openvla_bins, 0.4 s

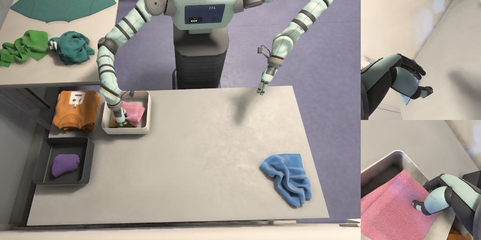R -267 -12 1070, 3 5 100, 1 100 -5, 8, tips 15 33 102, 18 54 106, 3 53 106. L 363 -141 997, -5 59 81, 38 -73 56, 28, tips 12 -19 104, 18 -60 105, 3 -60 105. Base. Camera 1797, -3 -42 -91

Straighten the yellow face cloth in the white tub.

129 130 137 121 127 129 0 128 128 128 128 128 128 128 128 128 128 128 128 128 128 128 88 128 128 128 128 128 128 128 128 128 128 128 128
